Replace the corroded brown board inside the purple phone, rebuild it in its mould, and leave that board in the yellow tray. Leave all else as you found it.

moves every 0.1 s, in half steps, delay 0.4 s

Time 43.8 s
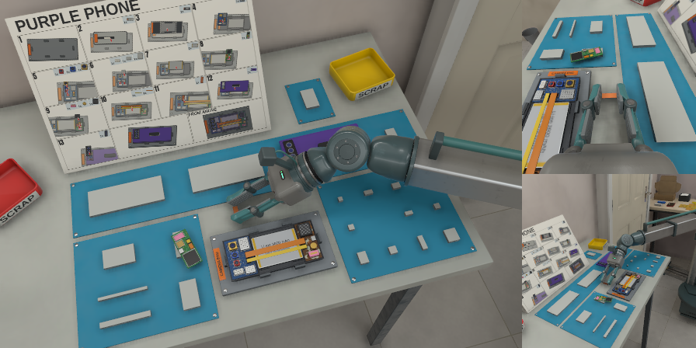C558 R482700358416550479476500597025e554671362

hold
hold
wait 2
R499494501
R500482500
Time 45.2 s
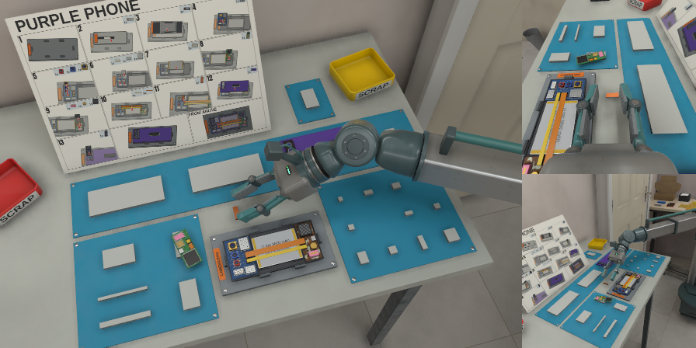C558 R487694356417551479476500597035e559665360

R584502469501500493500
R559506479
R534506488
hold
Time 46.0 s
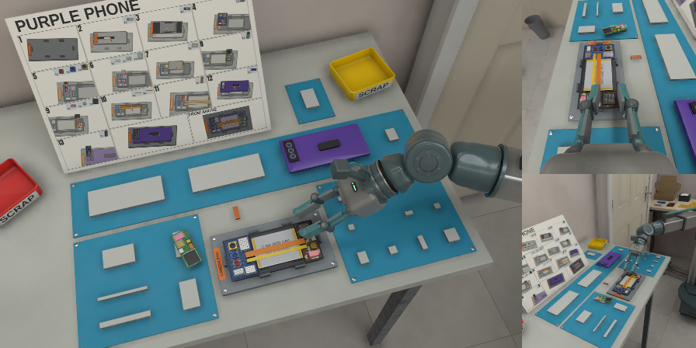C558 R513694347420557480476500597029e582662351

R500506500
R500512500
R500516500
R500516500
R500512500
R500508500
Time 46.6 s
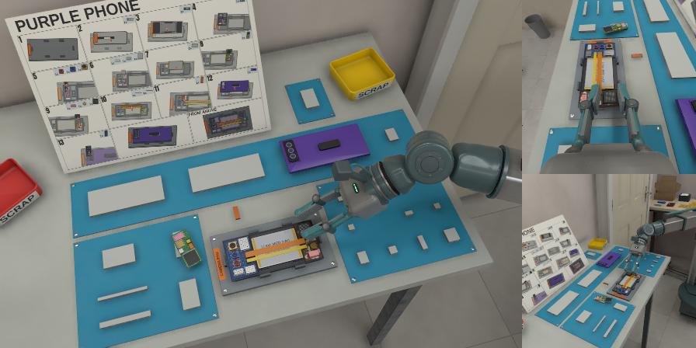C558 R513695347420557480476500597029e582663351

hold
hold
R500500500500500500488
hold
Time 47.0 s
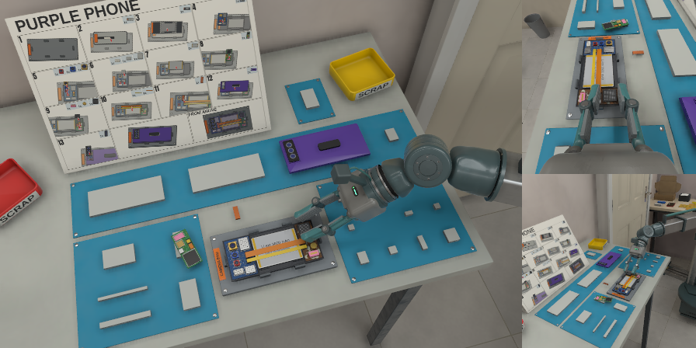C558 R513697347420557480476500597029e582664351

hold
hold
hold
hold
R500500500503500500500
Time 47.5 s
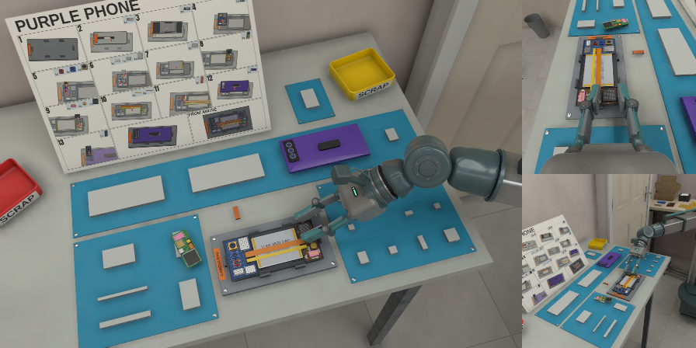C558 R513697347420557480476500597027e582665351

R501498499507500501500
R500498497511500503500
R500496497516498504500
hold
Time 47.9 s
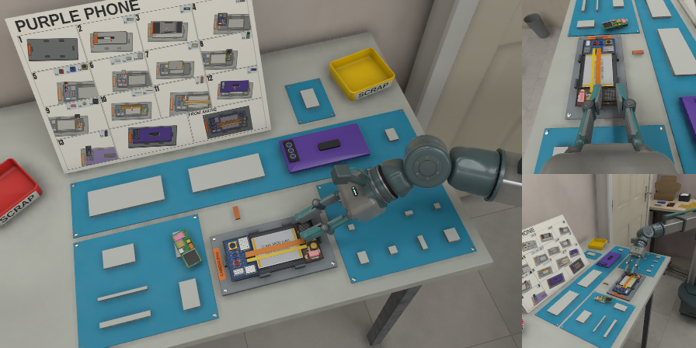C558 R513697347420557480476500597023e582665351

R500496497509500503500
R501500499504500501500
hold
hold
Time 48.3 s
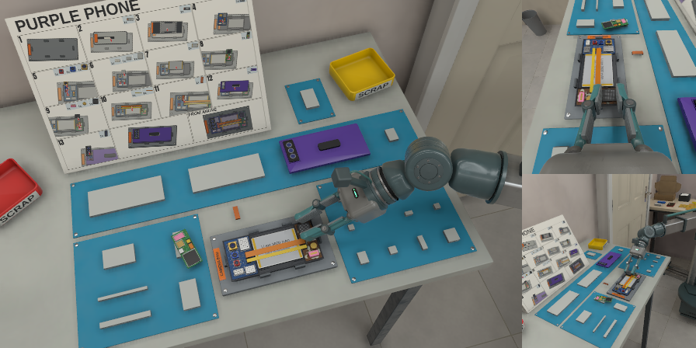C558 R513697347420557483476494597023e582664349

R500500500
R500498500
R500488503
R497478509
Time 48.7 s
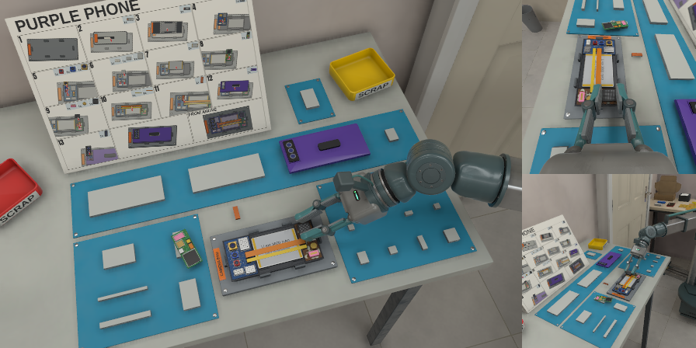C558 R513697346419557485475491597023e583664348

R491478533496500499500
R485486560491500497500
R478496587487500496500
R477506597486500498500
R481524578489500497500
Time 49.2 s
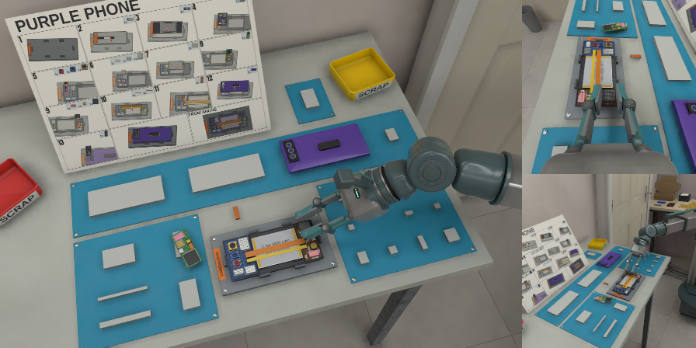C558 R513694348419557484475491597023e582662350

R489540550
R494542521
R497534509
R500518503
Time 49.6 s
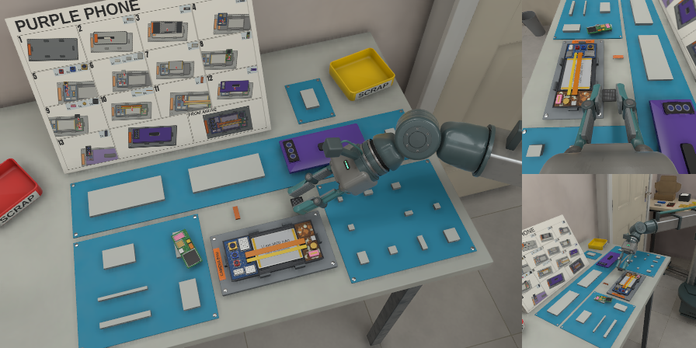C558 R510694360420557481475498597023e579661360

hold
hold
hold
R500502500500500500510
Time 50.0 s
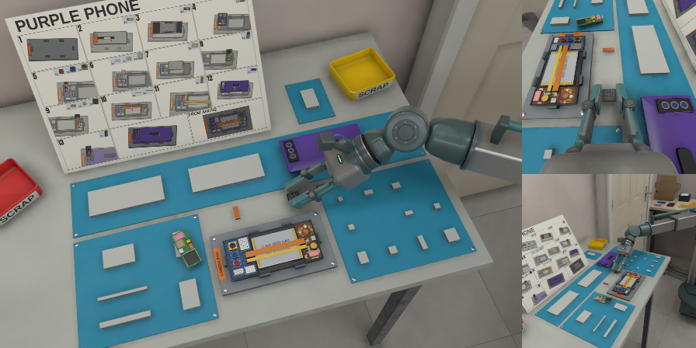C558 R508700364421557480475500597023e577667367

hold
hold
hold
hold
hold
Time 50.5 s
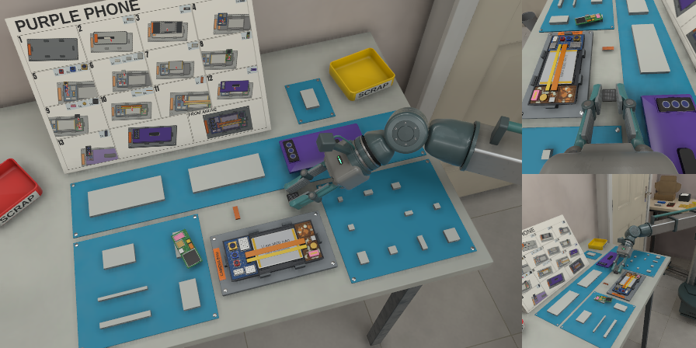C558 R509701364420557480475500597027e577668367

R499492501
R500478500
R503464489
R508456469
R515462435500500500482
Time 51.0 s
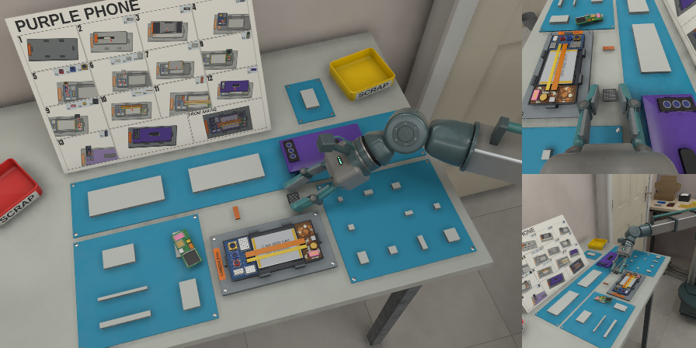C558 R509701364421557480475500597033e577667367

R523476400
R528490378
R529496373
R525500389
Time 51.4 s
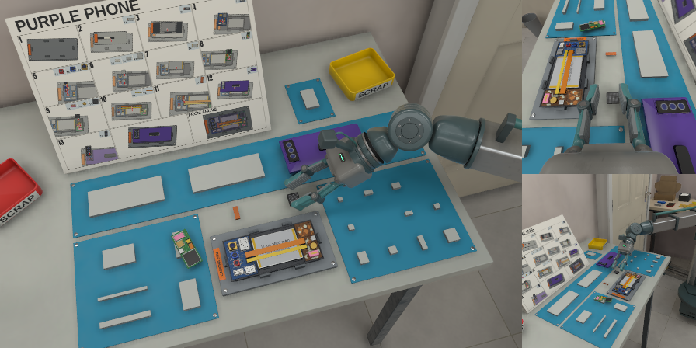C558 R509695360420557480475500597033e578662363

R518504420
R511506453
R505504477
R503502491
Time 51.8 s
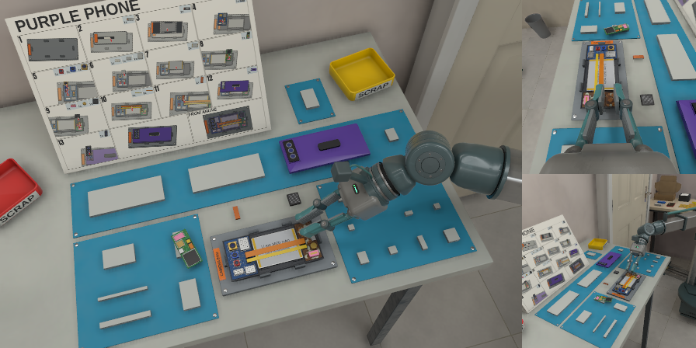C558 R514693341420557480475500597015e583661346

hold
hold
hold
R500506500
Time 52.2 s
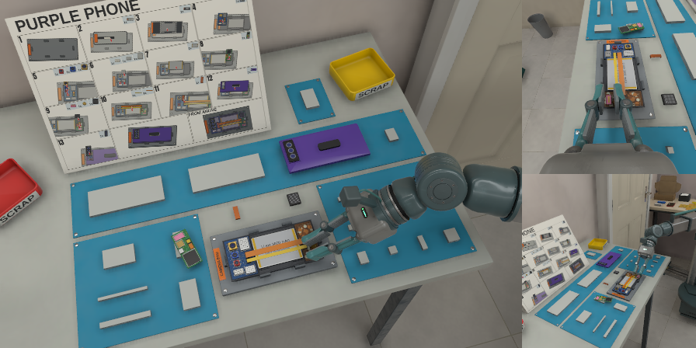C558 R515694335420557480475500597015e585662341

R500512500
R500516500
R500516500
R500512500
R500508500
hold
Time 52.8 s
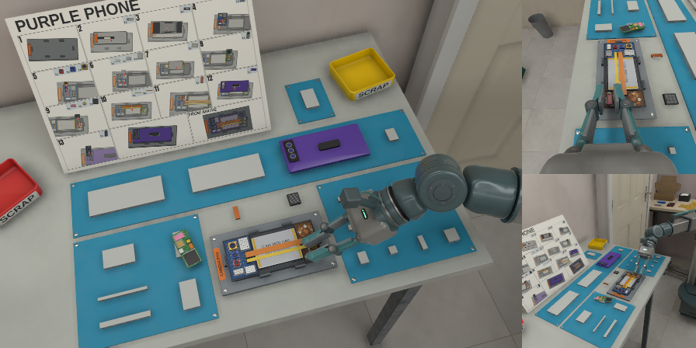C558 R515695335420557480475500597015e585663341

hold
R500502500500500500491
hold
hold
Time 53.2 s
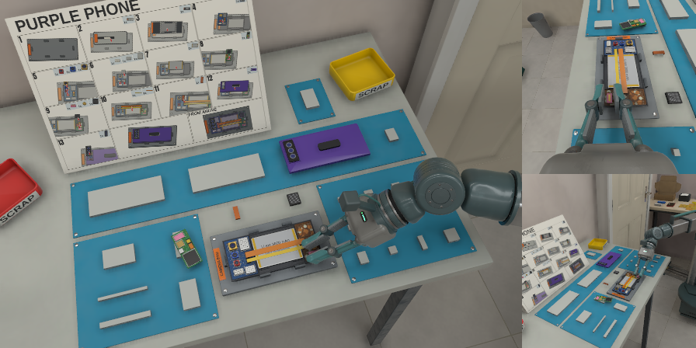C558 R515697335420557480475500597015e585664341

hold
hold
hold
R500500500494500497500
R500498500487500496500
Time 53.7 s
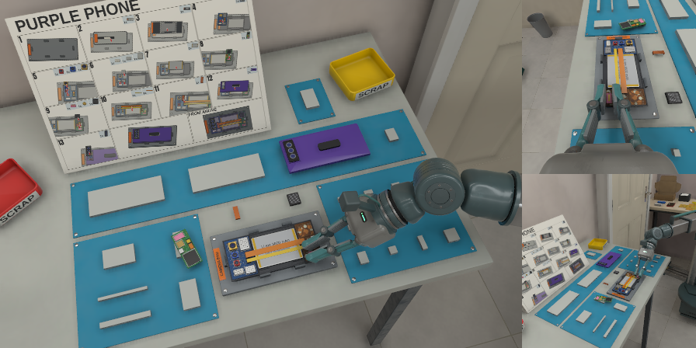C558 R515697335420557480475500597008e585664341

R500498503480500495500
R500498503476500494500
R500498503479500494500
hold
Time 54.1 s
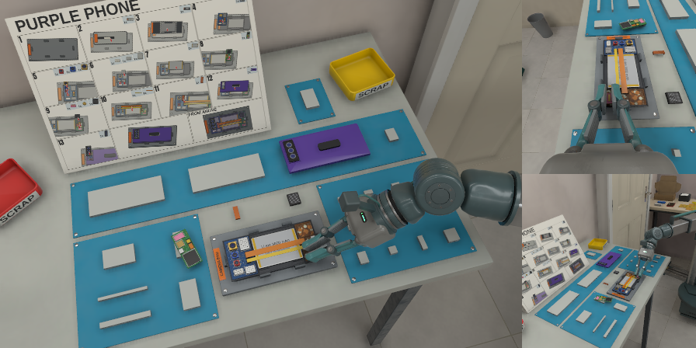C558 R515697335421557479475501597008e584664342

hold
R500500500
hold
hold
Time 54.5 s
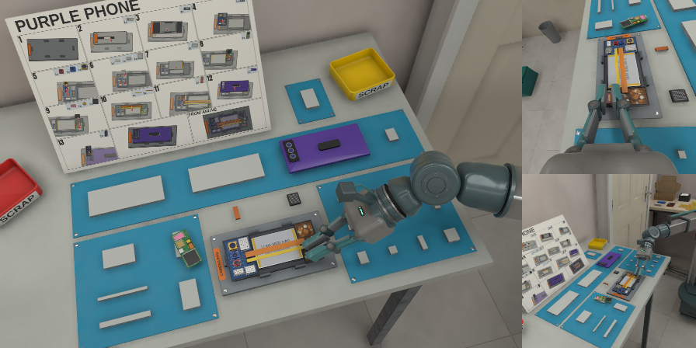C558 R515697336422557473476513596008e583664345

R499488501
R495478509
R481476529504500501500
R466484556509500503500
R447494585514500502500
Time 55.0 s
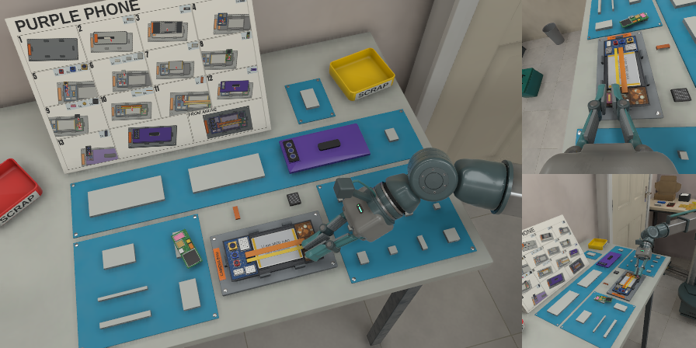C558 R515697336423557472476515596008e583664345

R434498605516500504500
R431502611517500505500
R435508604517500505500
R453526576
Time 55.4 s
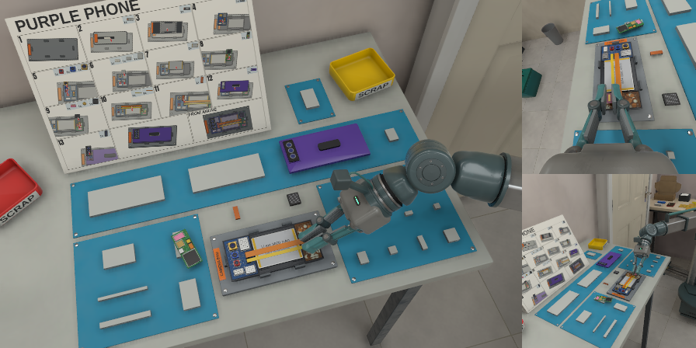C558 R512694341422557473475512596008e579661351

R471540545
R488544522504502501500
R497534509
R500518503
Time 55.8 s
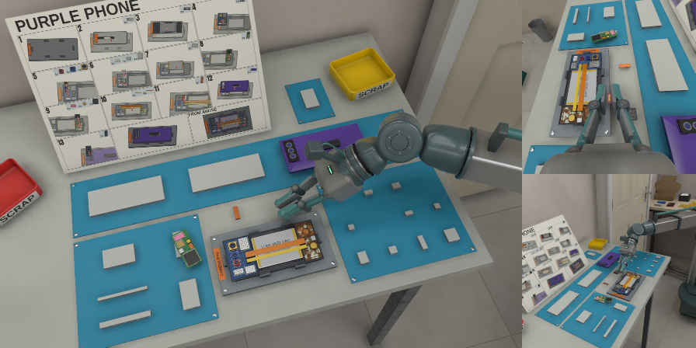C558 R501694358421557478475503597008e569662363

R500508500
hold
hold
R500504500500500500510
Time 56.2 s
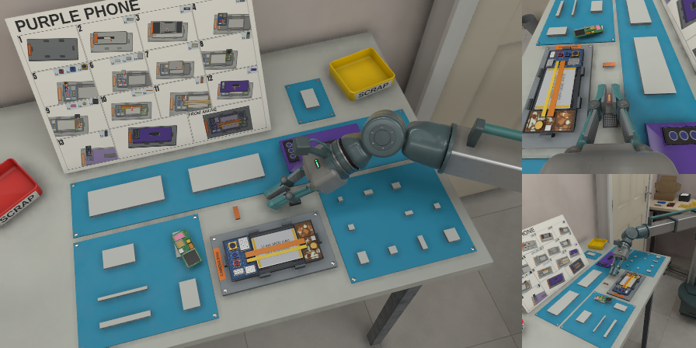C558 R499700362420557480476500597008e568667365

hold
hold
hold
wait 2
R499492499
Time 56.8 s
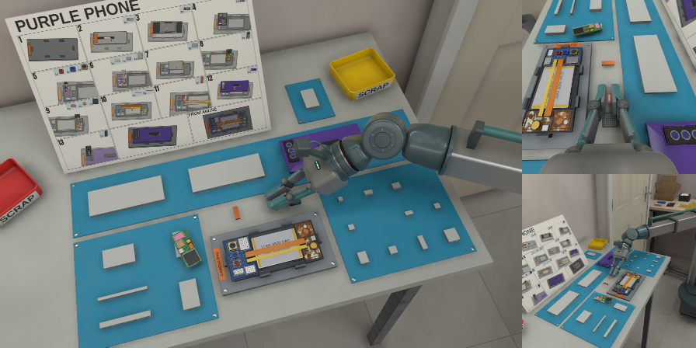C558 R499701362420557480476500597010e568668365

R499478499
R505464491500494500500
R519456477500486500500
R537462452500472500500
R557474425500458500500
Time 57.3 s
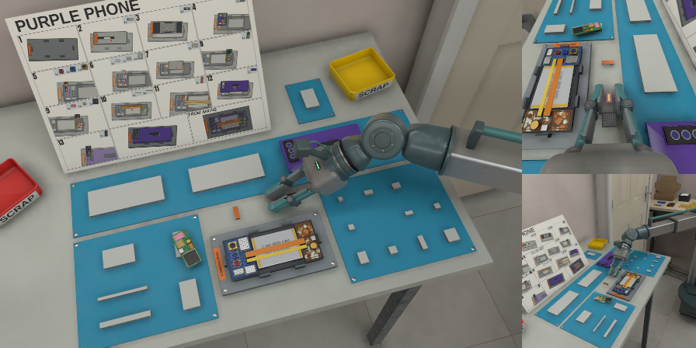C558 R499701362420557480476500597018e568668365

R571488408500446500500
R577496402500442500500
R567500415500450500500
R549504436500462500500
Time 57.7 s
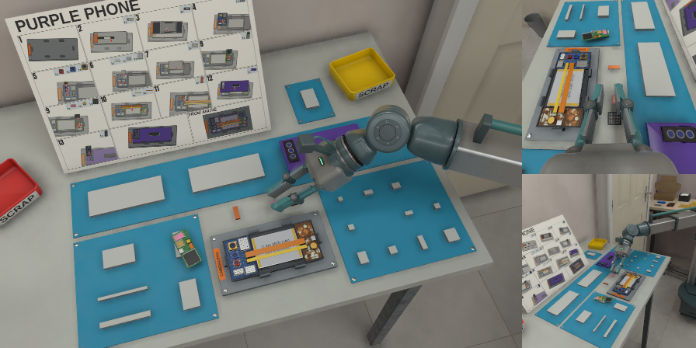C558 R502694357423557473467500594018e570661364

R529506461
R514506483499488499500
hold
R501500499
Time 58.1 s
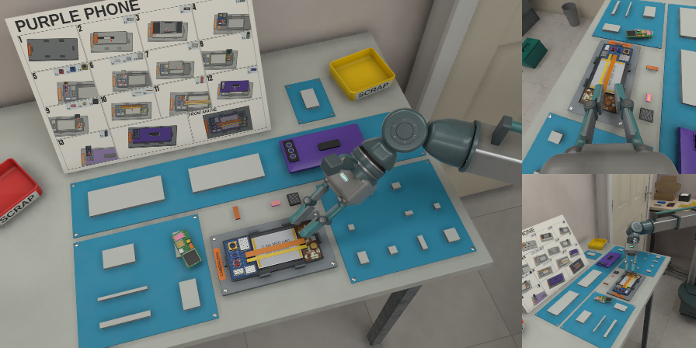C558 R512693344432557454444500583018e574661362

hold
hold
R500506500
R500512500
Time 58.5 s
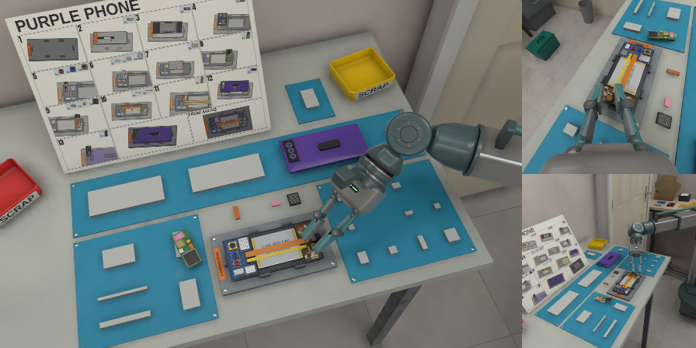C558 R516694339437557448436500577018e575662361

R500516500
R500516500
R500512500
R500510500
hold
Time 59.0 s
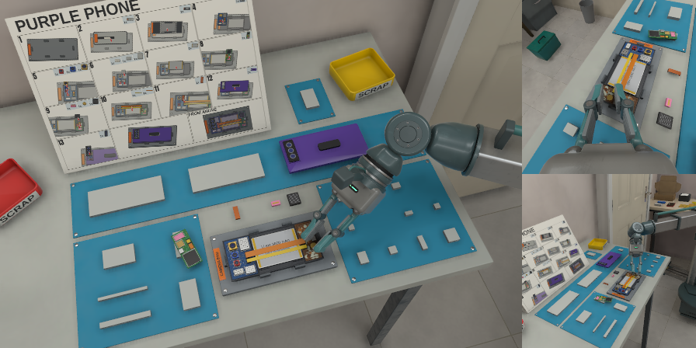C558 R516695339437557447436500577018e575663361

hold
hold
R500500500500500500488
hold
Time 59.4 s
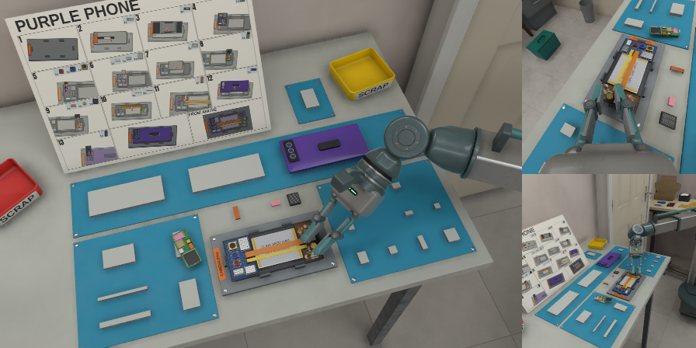C558 R516697339437557447436500577018e575664361

hold
hold
hold
hold
R501500499503500503500
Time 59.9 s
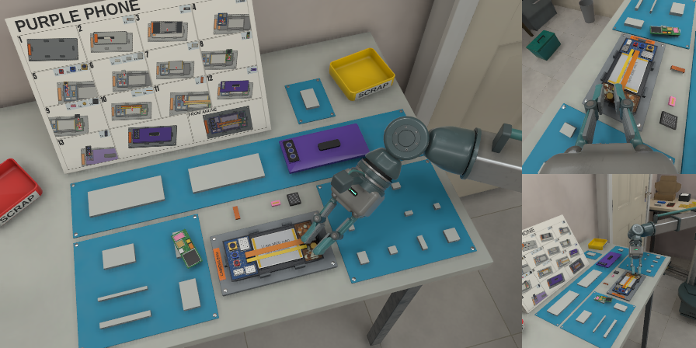C558 R516697339437557447436500577012e575664361

R501500499506500506500
R503498497510500510500
R503498497512500511500
R503496497510500510500
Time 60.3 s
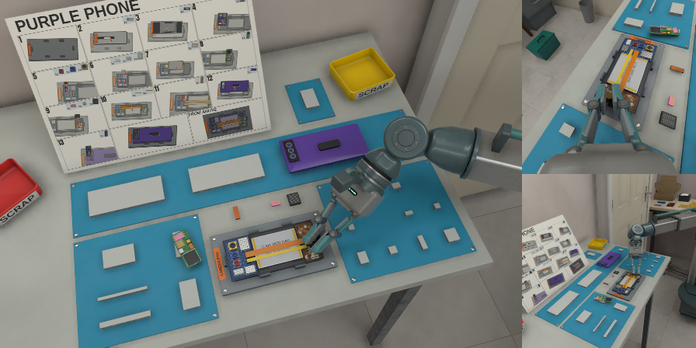C558 R516697339437557447436500577010e575664361

hold
hold
hold
hold
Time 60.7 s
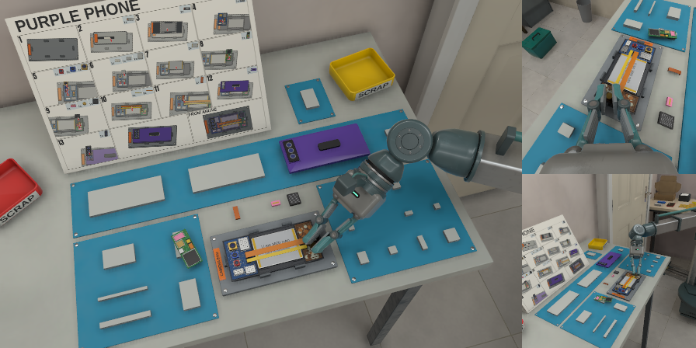C558 R516697339434557451436493577010e577664359

R497488500
R492478506
R472476523499500499500
R446484545496500496500
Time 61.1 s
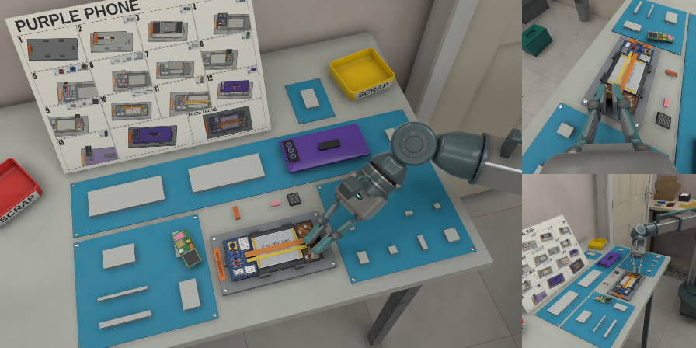C558 R516697339433557452436490577010e578664358

R417494570493500493500
R398498585491500492500
R393502589491500492500
R400508582493500493500
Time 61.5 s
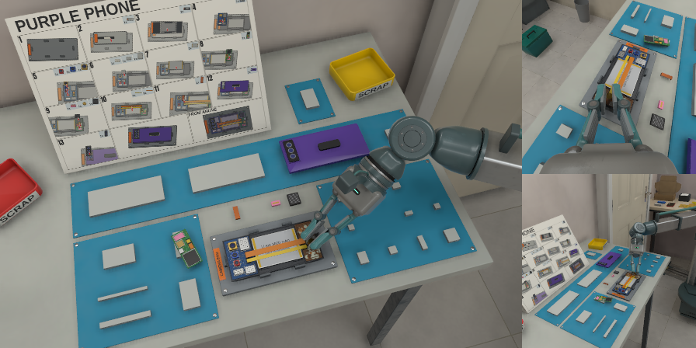C558 R513694342434557451436491577010e574661361

R427524563494500494500
R454540539
R479542519
R493534507
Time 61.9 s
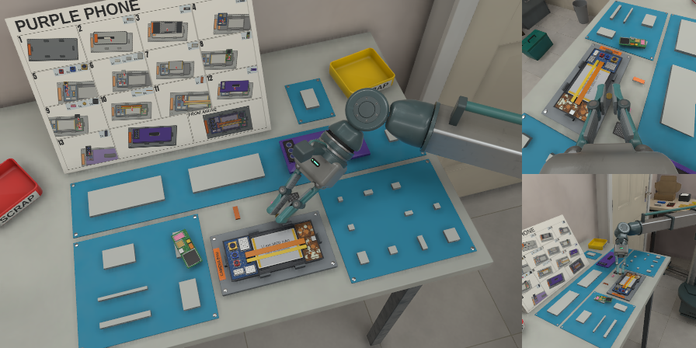C558 R497694355437557448436498577010e556661375

R499520501
hold
hold
R500504500500500500510
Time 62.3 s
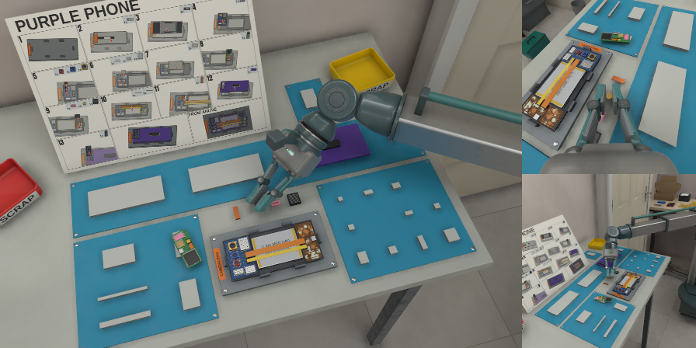C558 R491700360437557447436500577010e550666381

hold
hold
hold
hold
hold
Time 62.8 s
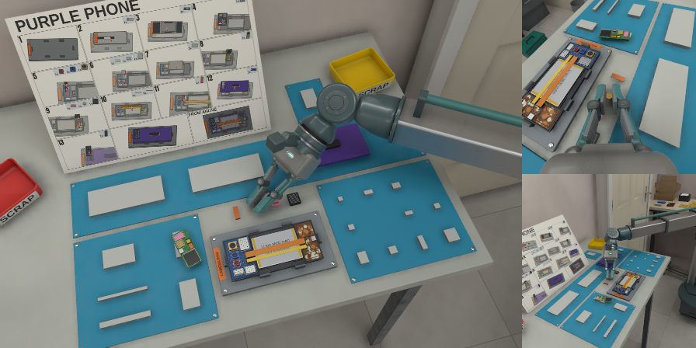C558 R491700360437557447436500577010e550667381

R499498499
R499490499
R501478499
R508462494500504500500
R521454487500510500494
R546462469500522500500
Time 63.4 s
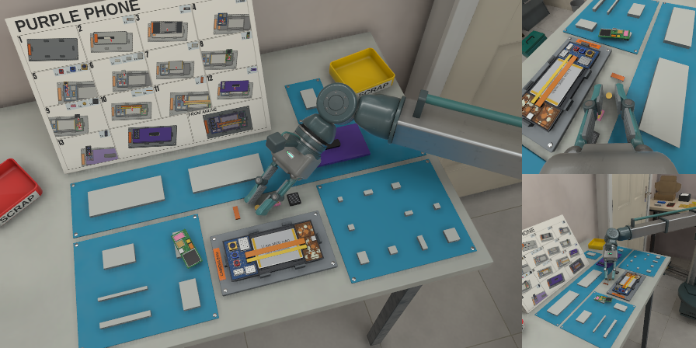C558 R491701360437557447436500577020e550667381

R569478453500534500500
R589492438500544500500
R597496432500550500500
R594498435500548500500
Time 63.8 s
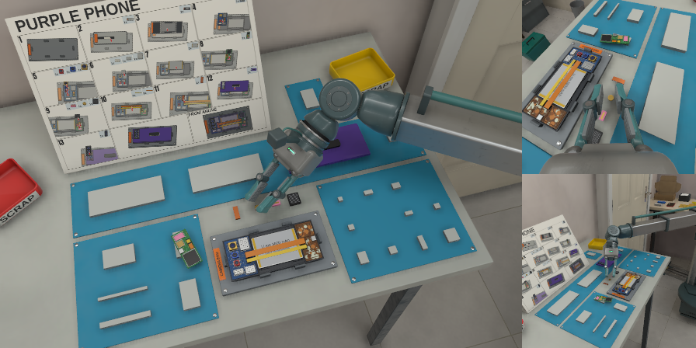C558 R492696360436557449437500578020e551663379

R583500444500542500500
R560502460500532500500
R538506475500520500500
R519506485
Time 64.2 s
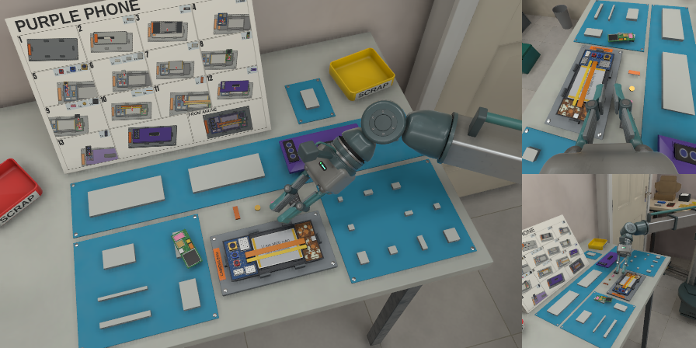C558 R506693349426558466458500591014e575661358

R508504494500504500500
hold
hold
hold
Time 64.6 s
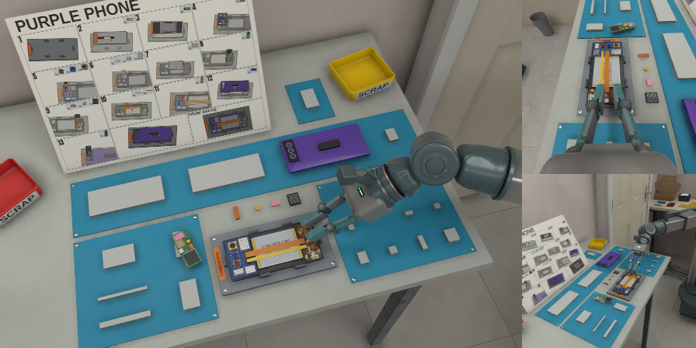C558 R516694343421558479474500597014e585661348

R500506500
R500512500
R500516500
R500516500
R500514500
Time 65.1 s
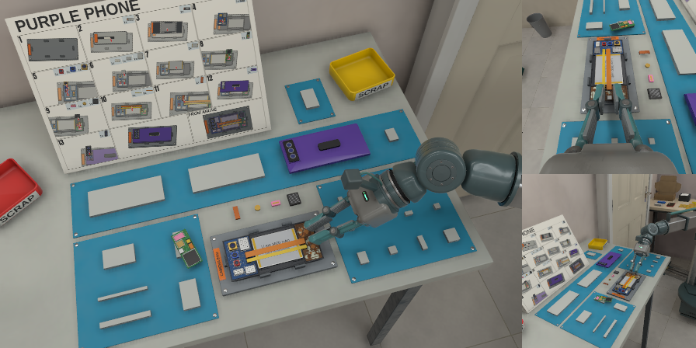C558 R516694343421557480475500597014e585662347

R500510500
hold
hold
R500500500500500500486
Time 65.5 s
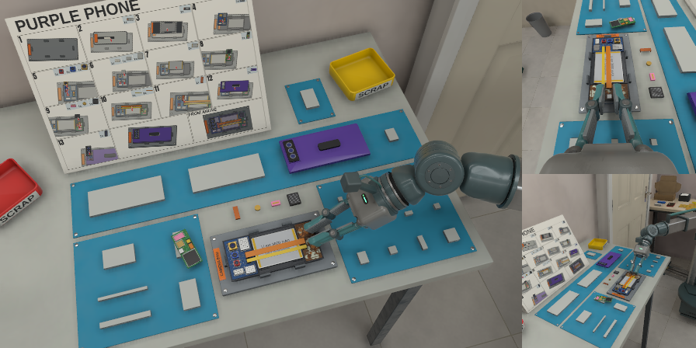C558 R516697343421557480475500597014e585664347

hold
hold
hold
hold
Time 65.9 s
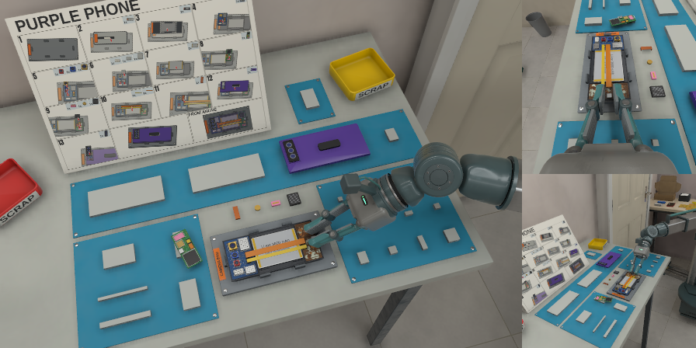C558 R516697343421557480475500597014e585664347

hold
hold
hold
R500500500501500496500
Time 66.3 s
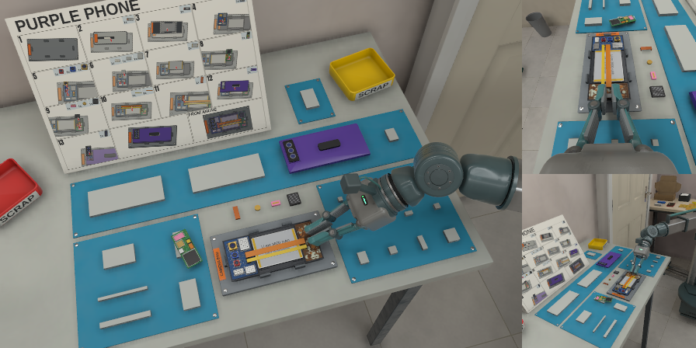C558 R516697343421557480475500597008e585664347

R500498500503500491500
R500496500503500489500
R500496500503500489500
R500496500503500491500
R500496500503500491500
hold
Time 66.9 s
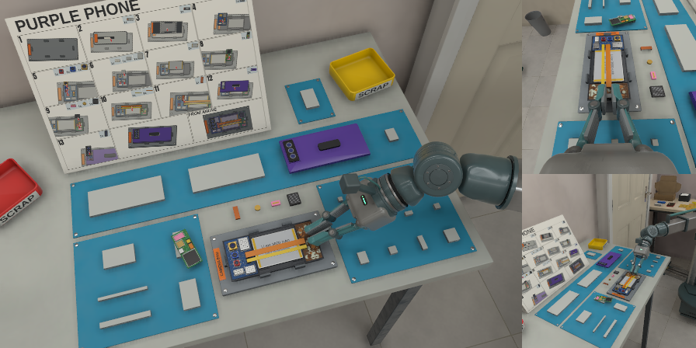C558 R516697343422560480476500597008e584663347

R500496500501500496500
R500496500
hold
hold
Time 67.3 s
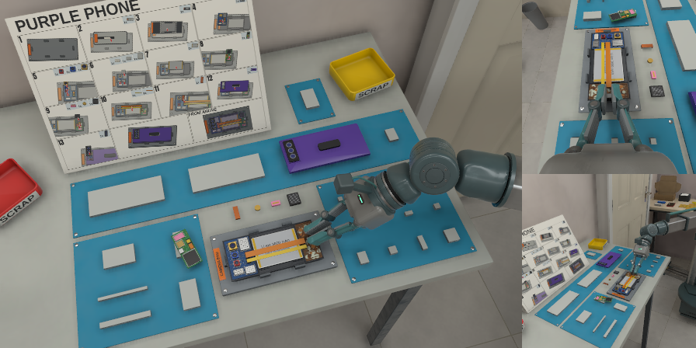C558 R516697343425564481476500597008e582660347

hold
hold
R497500500503500491500
R496500499504500484500
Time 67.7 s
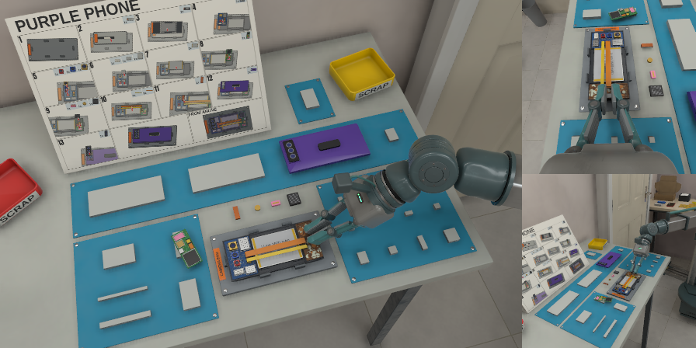C558 R516696343426565481476500597008e582660347

R493500499506500476500
R493500499508500471500
R494500497508500471500
R496498499508500474500
R500500500505500480500
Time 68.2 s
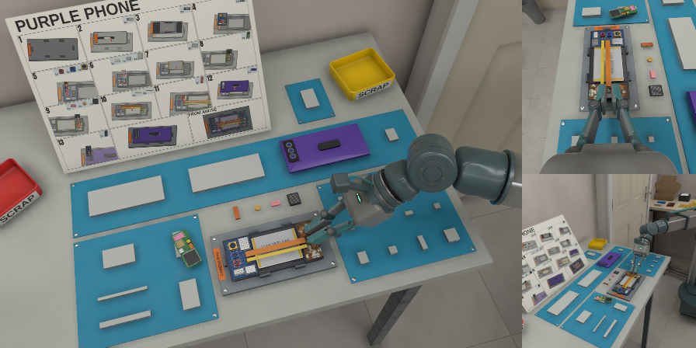C558 R516696343428567482476500597008e581658346

R504500501504500484500
R510500504503500489500
R513500504
R513500504
